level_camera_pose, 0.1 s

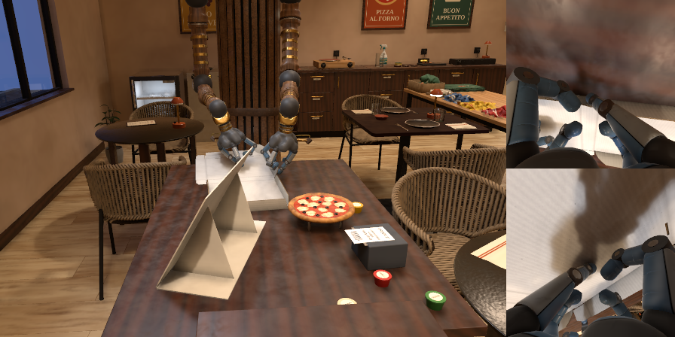R -67 606 1784, 34 94 4, 93 -34 14, 12, tips 0 3 177, 34 0 132, 0 34 132, -35 -1 132. L 102 587 1632, -14 99 10, 81 17 -57, 15, tips 0 0 179, 34 0 132, 0 -34 132, -34 0 132. Base. Camera 624, -1 33 94, 100 2 0
R483652696534594504593466514012t500500500i500500500m500500500r500500500 L526647658486599510581517443015t500500500i500500500m500500500r500500500 B500500500

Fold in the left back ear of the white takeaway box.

R484654697534594505593466514033t500479509r500501501 L519645659489599509575514435016t500501500m501500500
